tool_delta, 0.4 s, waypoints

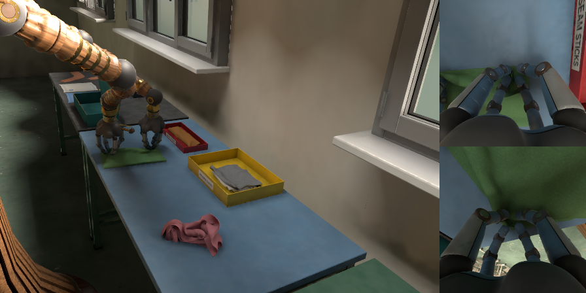R -503 778 1667, -12 97 22, -78 4 -62, 27, tips 0 -26 182, 23 0 181, 0 21 183, -26 0 179. L -318 777 1763, -12 97 22, 45 -14 88, 25, tips 0 26 182, 17 0 184, 1 -19 184, -19 1 184. Base. Camera 808, 2 40 92, 100 -6 0

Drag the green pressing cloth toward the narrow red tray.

R497501494499504500572t500466498i546500495m500539496r466500500 L502503495503497500575t500534497i542500495m500459495r457498494 B500500500
